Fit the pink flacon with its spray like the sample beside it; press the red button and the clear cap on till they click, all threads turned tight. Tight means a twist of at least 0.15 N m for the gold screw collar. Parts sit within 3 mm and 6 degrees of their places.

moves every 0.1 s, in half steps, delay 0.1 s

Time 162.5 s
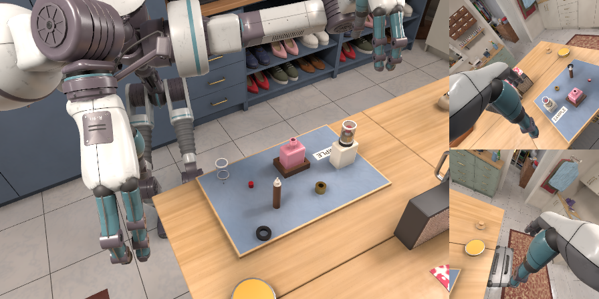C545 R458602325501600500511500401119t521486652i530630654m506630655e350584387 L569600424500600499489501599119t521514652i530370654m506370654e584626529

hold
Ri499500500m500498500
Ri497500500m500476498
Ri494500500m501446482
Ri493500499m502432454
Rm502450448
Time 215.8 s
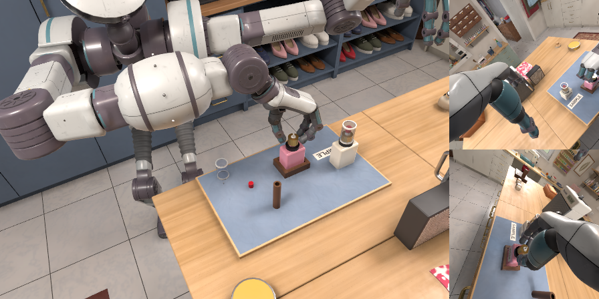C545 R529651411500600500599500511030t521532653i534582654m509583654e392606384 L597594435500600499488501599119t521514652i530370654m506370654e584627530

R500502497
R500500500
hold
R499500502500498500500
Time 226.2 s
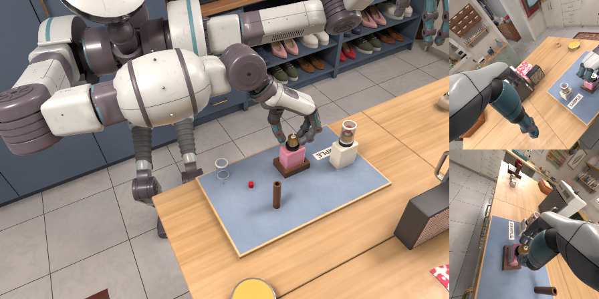C545 R529652411500600500600500501029t521534653i534582654m509583655e391603385 L597594435500600499488501599119t521514652i530370654m506370654e584627530

R502500504500484500500e510552493
R502500504500486500500e521616488
R498500493500490500500e526646492
R497500488e518598499
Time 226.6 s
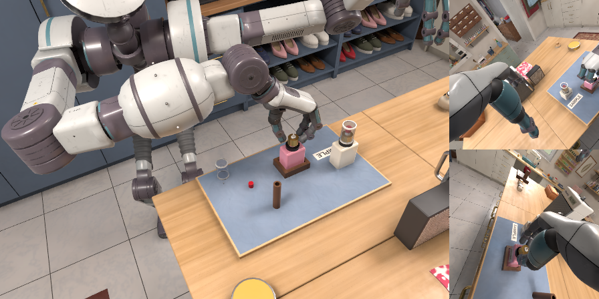C545 R529651412500600500599500511029t521534653i534582654m509583655e393616383 L597594435500600499488501599119t521514652i530370654m506370654e584627530

R499500494500498500500
hold
R499498502
hold
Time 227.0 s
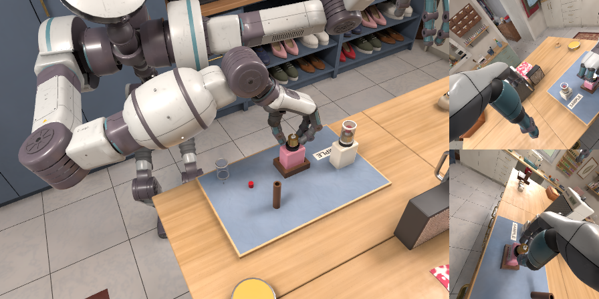C545 R529651411500600500599500513029t521534653i534583654m509583655e396628383 L597594435500600499488501599119t521514652i530370654m506370654e584627530

Ri500501500m500499499
R500502500500502500500t500503500i500498500m500495499
R502502504500504500500t500504501i500496501m500494500e496480499
R502500504499504502500t500504500i500496500e497468500
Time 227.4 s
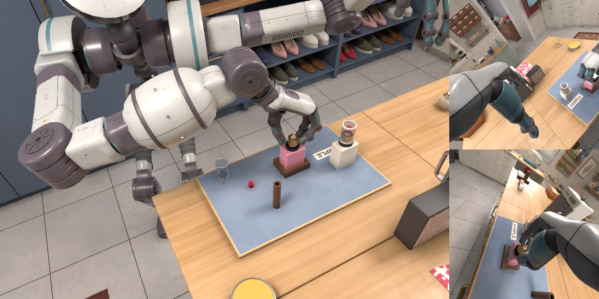C545 R529652411500600501599500512026t521535653i534582654m509581654e395628383 L597594435500600499488501599119t521514652i530370654m506370654e584627530

R500500503499504502500t500504500i500495500m500502500e493466500
R500502503502504501500t500501499i500499499m500499499e493472500
R499502502502504501500t501506498i500497499m500496498e493472500
R499500502500510500500t501511497i499495498m500492498e492458501
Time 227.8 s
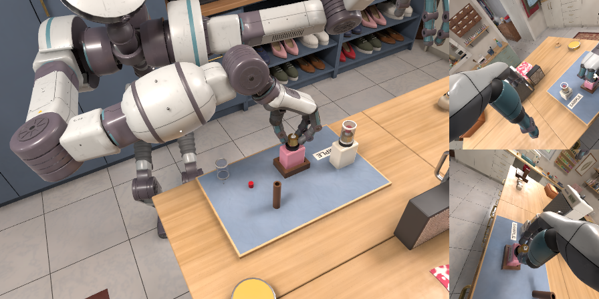C545 R529652411499600500600501509020t521539653i534579654m509580654e394620383 L597594435500600499488501599119t521514652i530370654m506370654e584627530

R499500502500520500500t501509498m500494498e483440503
R499500504500536500500t501509498m500494498e484410508
R499500504500556500500t501510497i499495499m499493498
R499500502498570499500t501512497i499494499
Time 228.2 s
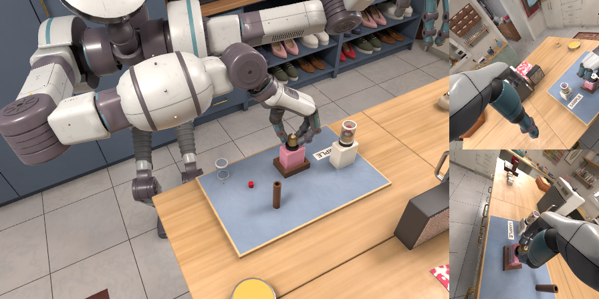C545 R529652411499600500599501490018t521540652i533578654m509579654e392609384 L597594435500600500488500599119t521514652i530370654m506370654e584627530

R499502502498578499500t501513496m499492497
R500502503500584500500m500492497
R500502503499588502500
R502502501499590502500e569458541
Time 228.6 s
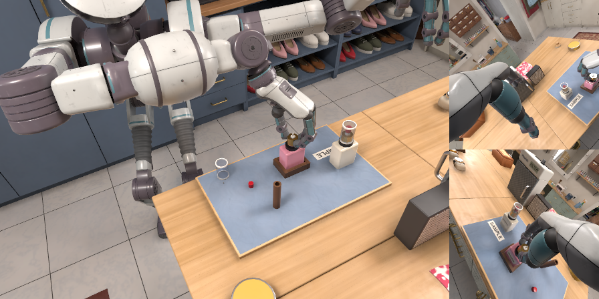C545 R529652412500600502578501437017t522541652i533578654m509578654e396594389 L597594435500600500488501599119t521514652i530370654m506370654e584627530

R502502501497590500500
R502502501496590502500
R500502503498590503500
R502502504498584503500e582478558
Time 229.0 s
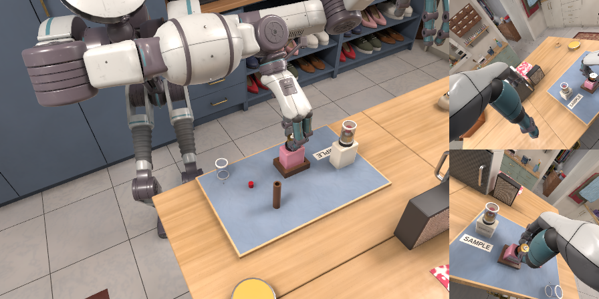C545 R529652412500600501524501403017t522541652i533578654m509578654e411586398 L597594435500600500488501599119t521514652i530370654m506370654e584627530

R502502501498554503500
hold
hold
hold
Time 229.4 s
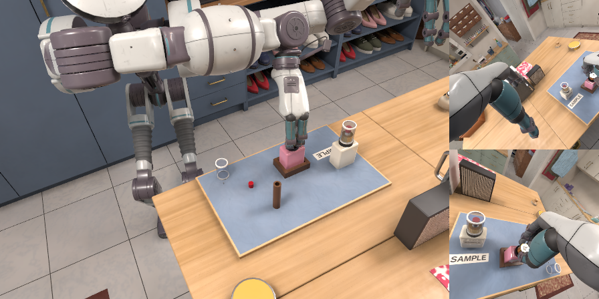C545 R530652412500600500492500400017t522541652i534578654m509578654e422584405 L597594435500600499488501599119t521514652i530370654m506370654e584627530

hold
hold
R499502502500504500500t500506499i500497499m500496499
R499502502500508500500t500499500i500499500m500499500
